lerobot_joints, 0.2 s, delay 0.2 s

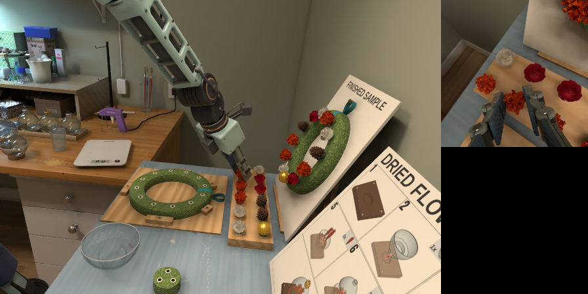R joints 24 56 34 94 -65 10 -152, 704 60 36, 51 22 -83, 39 -92 -1, 28. Torso joints 395. Camera 415 -603 410, 30 87 -40, 95 -29 7
{"j1.pos": 24.3, "j2.pos": 56.4, "j3.pos": 33.9, "j4.pos": 94.2, "j5.pos": -64.8, "j6.pos": 9.9, "j7.pos": -152.3, "grip.pos": 20, "t1.pos": 395.4}

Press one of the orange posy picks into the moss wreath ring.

{"j1.pos": 22.8, "j2.pos": 45.7, "j3.pos": 31.8, "j4.pos": 104.7, "j5.pos": -64.4, "j6.pos": 7.0, "j7.pos": -146.1, "grip.pos": 12, "t1.pos": 395.4}
